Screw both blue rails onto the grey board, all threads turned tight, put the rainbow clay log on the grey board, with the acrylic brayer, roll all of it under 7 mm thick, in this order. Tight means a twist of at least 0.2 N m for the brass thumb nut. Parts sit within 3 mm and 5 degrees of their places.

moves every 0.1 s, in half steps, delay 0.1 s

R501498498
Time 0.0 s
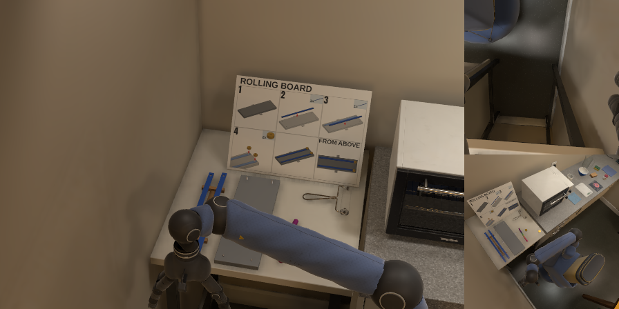C538 R475849550501600500402501518152t500408677i515590678m485590678e592806525

R501496498
R501492498e500494500
R501484498e500486500
R501478498e500478500
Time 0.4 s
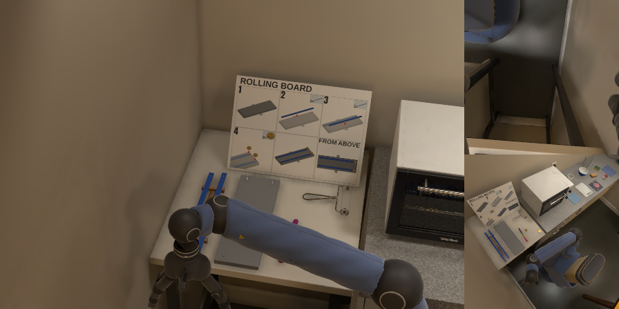C538 R475847550501600500402501518152t500408677i515590678m485590678e592805525

R501472498e500472500
R501466498e500466500
R501458498e500460500
R501452498e499458502
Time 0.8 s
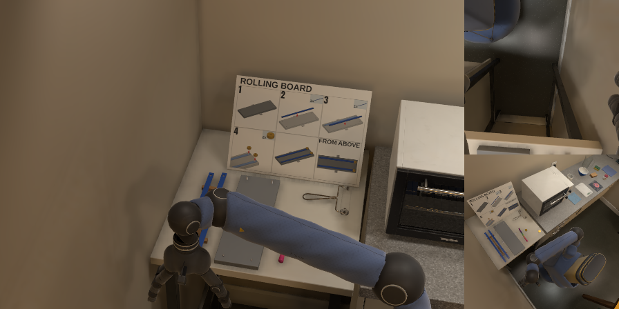C538 R475840550501600500402501518152t500408677i515590678m485590678e592798525

R501448498e500458506
R501446498e500460508
R501452498e499458504
R499454496e500456500
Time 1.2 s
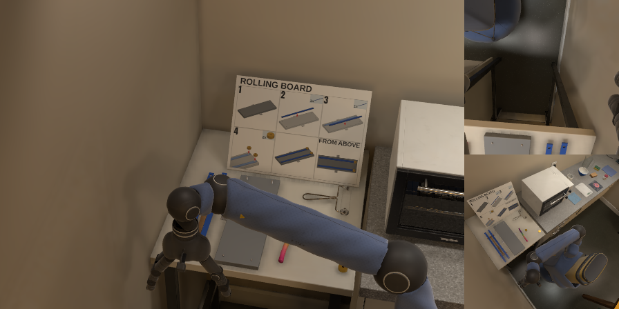C538 R475830550501600499402501518152t500408677i515590678m485590678e592789526

R499456496e499456498
R501456496e500458500
R501458498e500458500
R501456498e499458502
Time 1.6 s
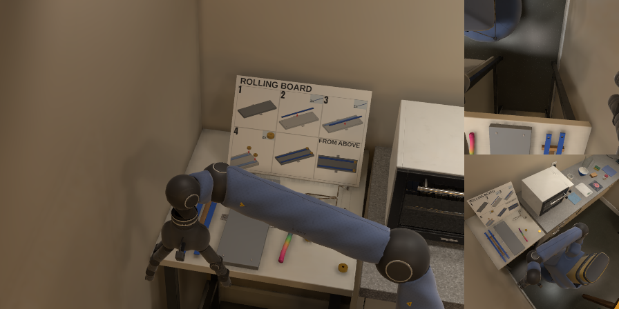C538 R475821550501600500402501518152t500408677i515590678m485590678e592780526

R501456498e500456500
R501456498e500456500
R501456498e500456500
R501454498e500456500
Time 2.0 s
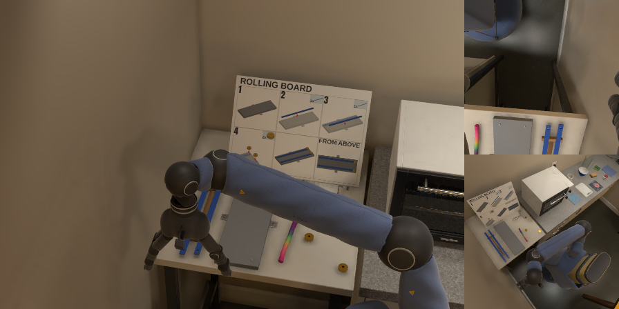C538 R475812550501600500402501518152t500408677i515590678m485590678e592771526

R501456498e500456500
R501454496e499458502
R501454496e499458502
R501454498e500456500
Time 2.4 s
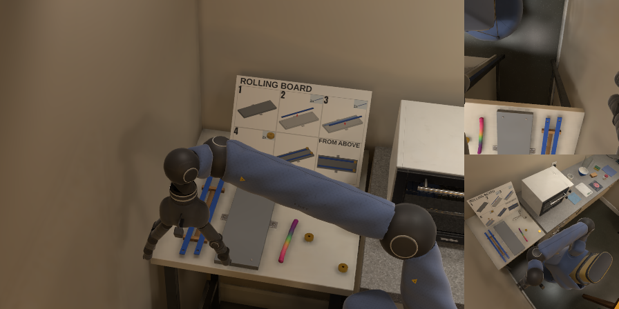C538 R475804550501600500402501518152t500408677i515590678m485590678e592764526

R501458498e499456498
R501456498e499458502
R501454496e499458502
R501456498e500458500
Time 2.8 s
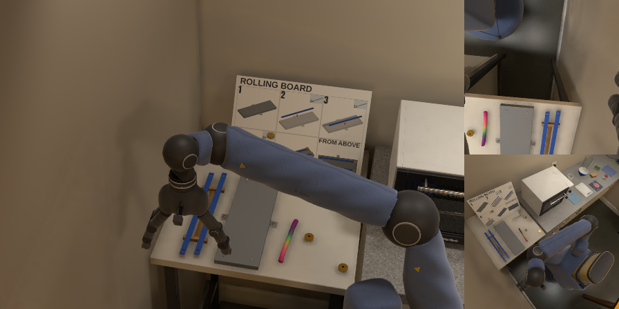C538 R475793550501600500402501518152t500408677i515590678m485590678e592753526

R499458498e500458500
R499458498e500458500
R501456496e499458502
R501456496e500458500
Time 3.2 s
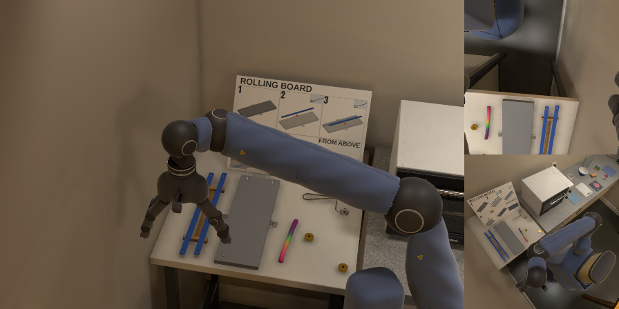C538 R475785550501600500402501518152t500408677i515590678m485590678e592744526

R501454498e500458500
R501458498e500458500
R501456498e500458500
R501456496e500458500
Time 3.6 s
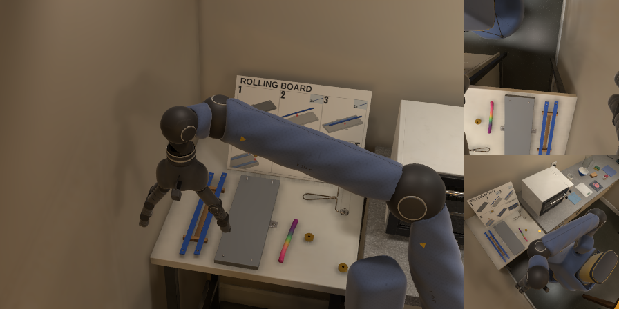C538 R475776550501600499402501518152t500408677i515590678m485590678e592735526

R501456496e499458502
R501456498e499458502
R501456498e500458500
R501456496e500458500
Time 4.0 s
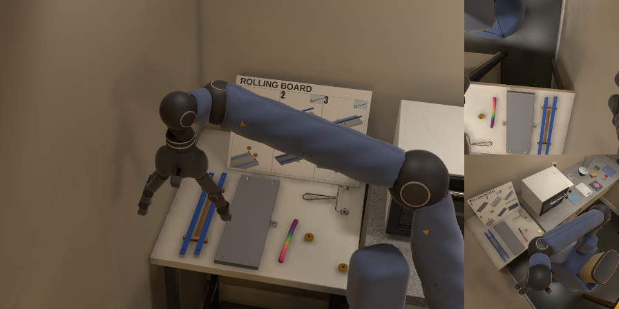C538 R475767550501600500402501518152t500408677i515590678m485590678e592726526

R501458496e500458500
R501458498e500458500
R501456498e499458502
R501454496e499456502
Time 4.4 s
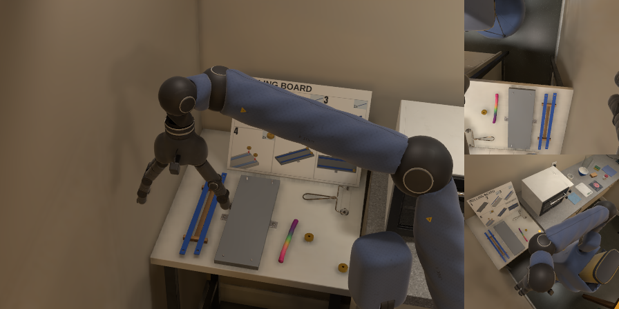C538 R475758550501600500402501518152t500408677i515590678m485590678e592717526

R499458496e499456498
R499464498e500456494
R501470498e500460494
R501478498e501472496
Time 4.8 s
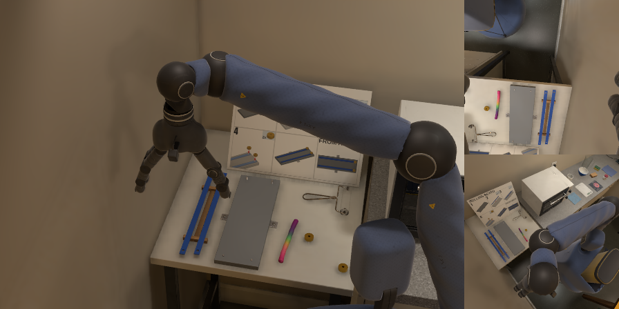C538 R475751550501600500402501518152t500408677i515590678m485590678e592708525

R501484498e500484500
hold
hold
R501496496
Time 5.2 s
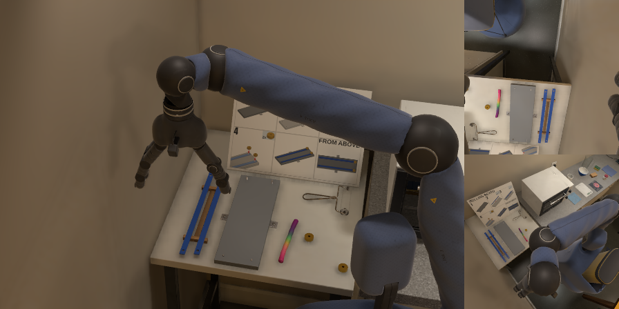C538 R475749550501600500402501518152t500408677i515590678m485590678e592706525

hold
hold
hold
R501494498
R501486498e499488502
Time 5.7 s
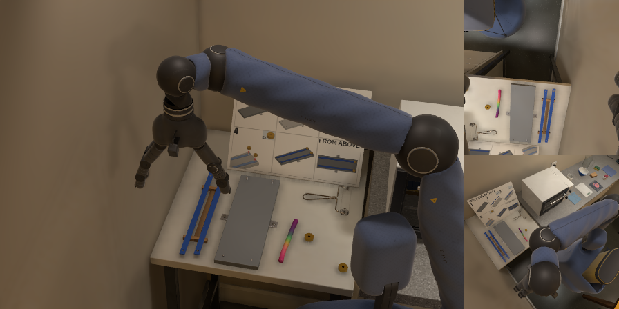C538 R475749550501600500402501518152t500408677i515590678m485590678e592706525

R501474498e500474500
R501464496e501462498
R501456496e499460502
R501444496e500460508
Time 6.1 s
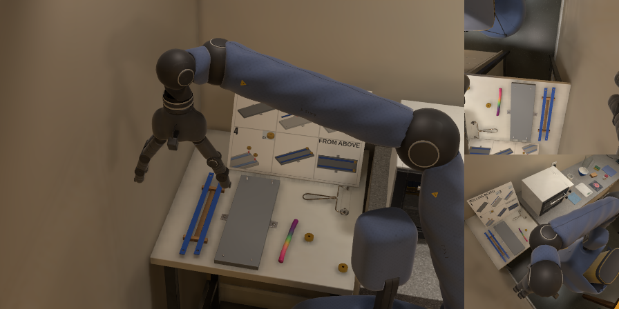C538 R475743550501600500402501518152t500408677i515590678m485590678e592699525

R501446498e500460508
R501452498e499458504
R501456496e500456500
R500456494e500456500
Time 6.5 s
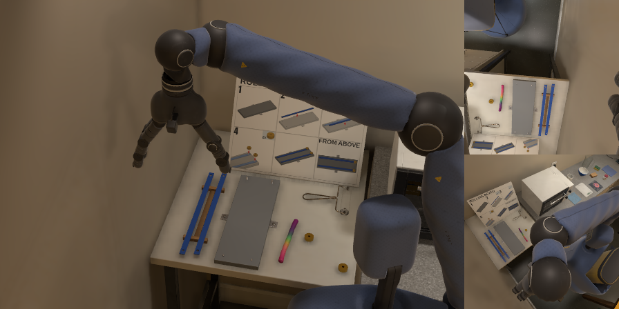C538 R475733550501600499402501518152t500408677i515590678m485590678e592691526

R501456496e500458500
R501458498e500458500
R501456498e499458502
R501454496e499458502
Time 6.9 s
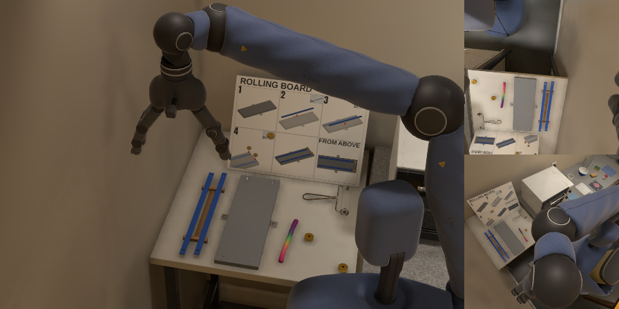C538 R475725550501600500402501518152t500408677i515590678m485590678e592684526

R501454496e499458502
R501458496e500458500
R501458496e500458500
R501456496e500458500
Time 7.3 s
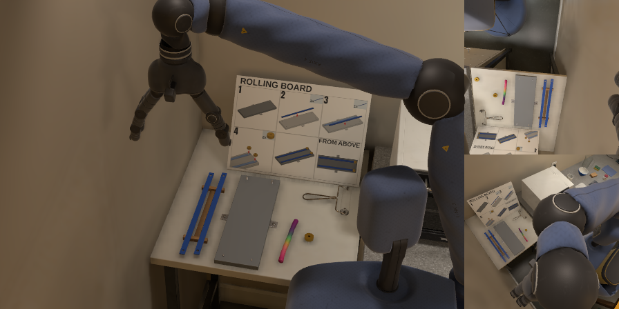C538 R475715550501600500402501518152t500408677i515590678m485590678e592673526

R501454498e499458502
R501456498e500458500
R499458496e500458500
R499458496e500458500
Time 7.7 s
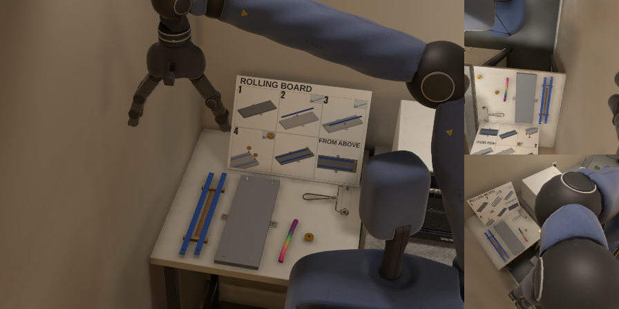C538 R475706550501600499402501518152t500408677i515590678m485590678e592664526

R501462496e499456496
R501472496e500458492
R501482496e499474496
hold
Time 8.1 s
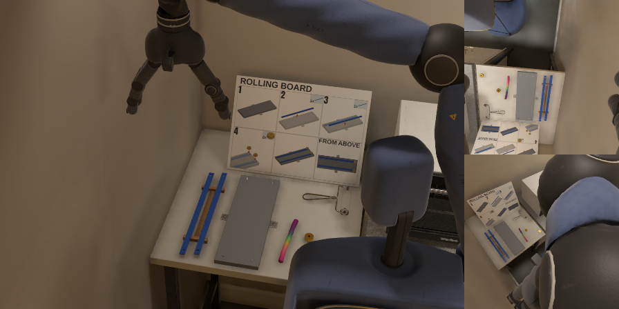C538 R475700550501600500402501518152t500408677i515590678m485590678e592657525

hold
hold
hold
hold
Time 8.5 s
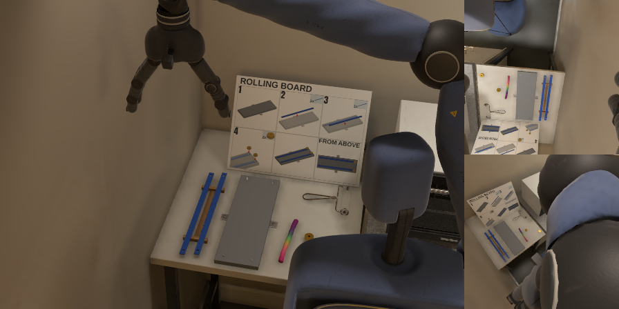C538 R475699550501600500402501518152t500408677i515590678m485590678e592656525

E498507
E492529
E483562
E474595
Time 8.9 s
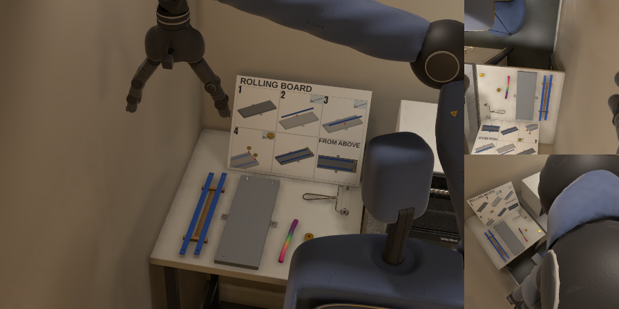C538 R475699550501600500402501518152t500408677i515590678m485590678e592656525

E468617
E467621
E471606
E480575
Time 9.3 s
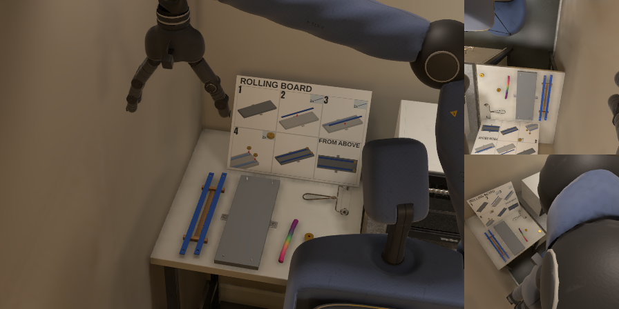C538 R475699550501600500402501518152t500408677i515590678m485590678e592656525

hold
hold
hold
hold
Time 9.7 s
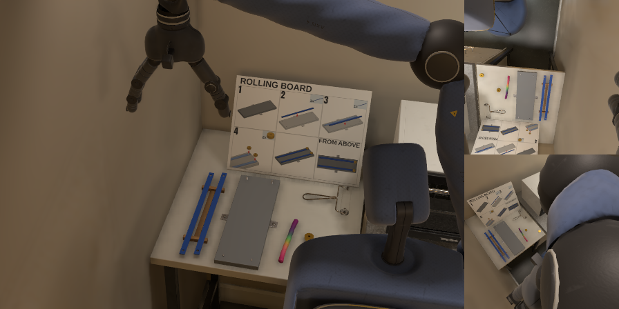C538 R475699550501600500402501518152t500408677i515590678m485590678e592656525

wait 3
R502498500
R508498504500502500500 B498501503
R513498511 B497502506
R517498515500504500500 B495503508
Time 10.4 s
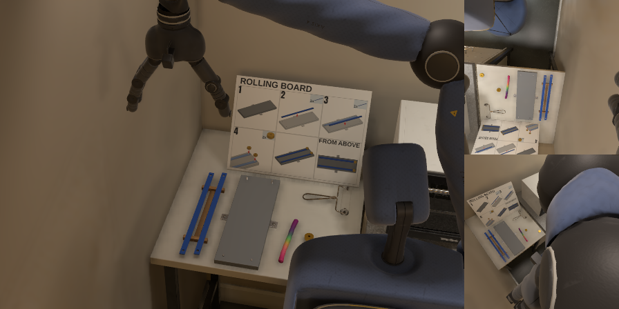C538 R476699550500600499402501518152t500408677i515590678m485590678e592656525

R521498523500504500500 B494504511
R526498530500506500500 B492505514
R529500536502506500500 B491506516
R535498539502508500500 B490507518
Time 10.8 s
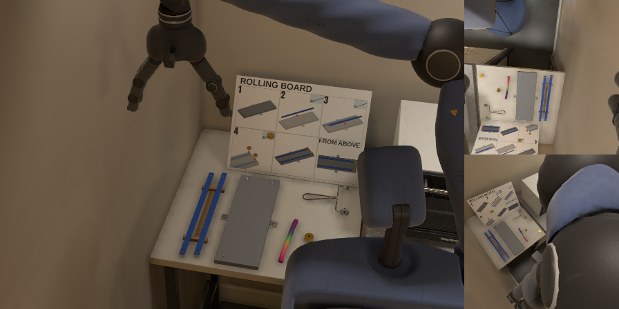C538 R476699551500600499402500519152t500408677i515590678m485590678e592655524

R538496542500508498500 B489507520
R543498547500508498500e529494507 B487508521
R545500552500510500500 B487508522
R547496551502510500500 B487509523
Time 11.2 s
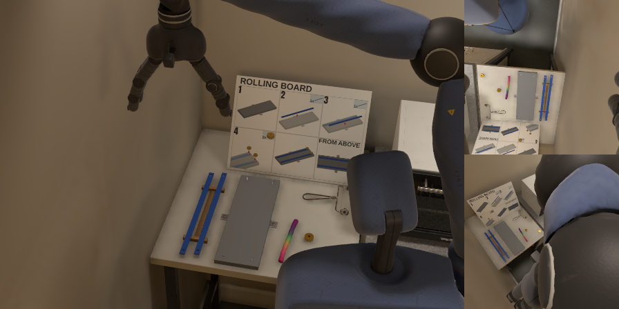C538 R476699551500600499402501519152t500408677i515590678m485590678e592653522

R546498552502510498500 B486509524
R547498553500510498500 B486509524
R547498552500510500500 B486508524
R546498553502510500500 B486508524
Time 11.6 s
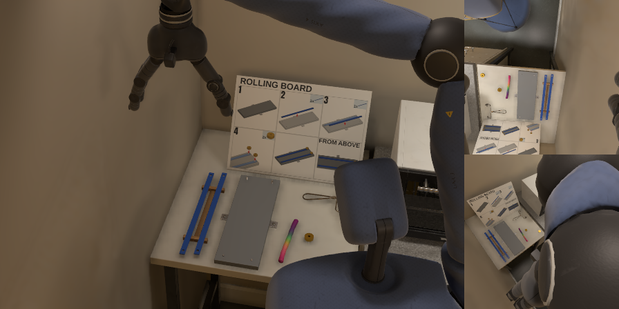C538 R476699551500600499402501519152t500408677i515590678m485590678e591652520

R546498550502510500500 B487508523
R540498545500508498500e524494502 B488508521
R537498546501508498500e522496504 B488508520
R534498541501508498500 B489507518
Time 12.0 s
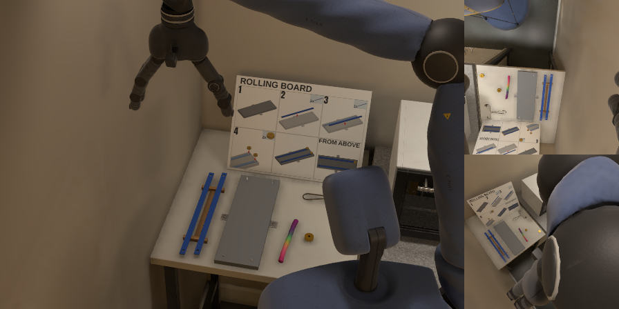C538 R477699551500600499402501519152t500408677i515590678m485590678e590651517

R532498533502506501500 B491506516
R527498528502504501500 B492505514
R522498522501504498500 B494504512
R516498516501504498500 B495503509
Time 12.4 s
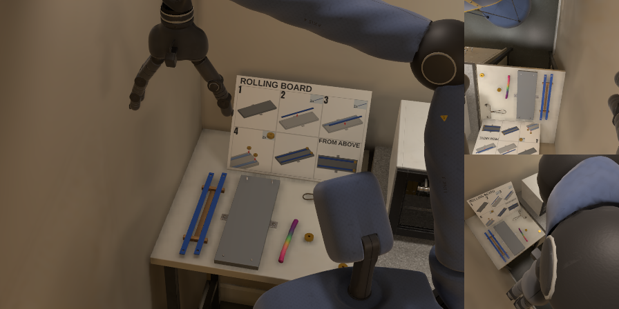C538 R477699551500600500402500519152t500408677i515590678m485590678e589650514

R510498514 B496502506
R505498504
hold
hold
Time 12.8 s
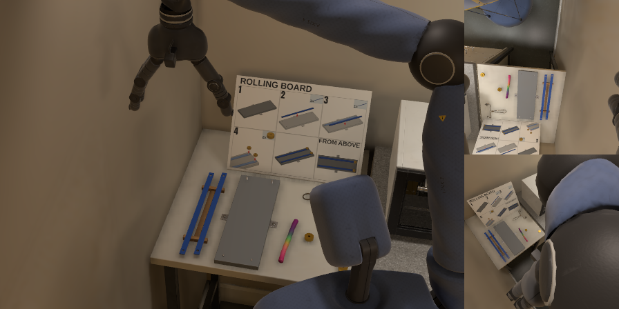C538 R476699551501600500402501519152t500408677i515590678m485590678e589650514

R499498497
hold
hold
hold
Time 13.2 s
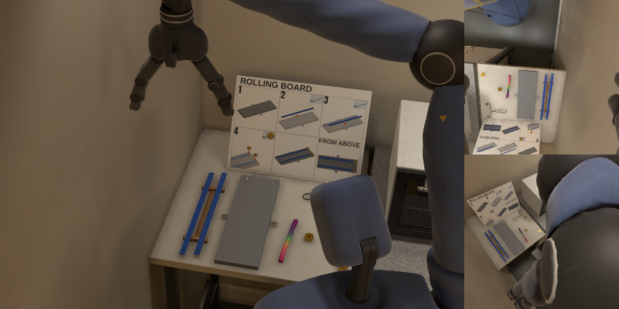C538 R477699551501600500402501519152t500408677i515590678m485590678e589650514

hold
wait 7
R502510507497518497500t500505500i500495500m500495500
R504524518491538495500t500512500i500488500m500488500
R505538532488556493500t500511500i500489500m500489500
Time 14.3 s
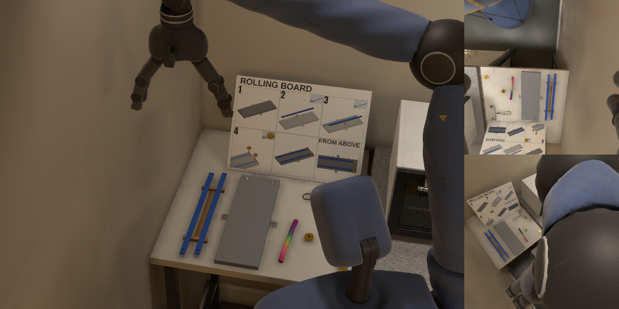C538 R477700552502600498404503527152t500412677i515586679m485586679e589650515

R506546541486570493500t500510499i500490499m500490499
R508550541484576490500t500507499i500490499m500490499
R509550539484576490500t500506500i500489500m500489500
R509550539484576490500t500506500i500488500m500488500
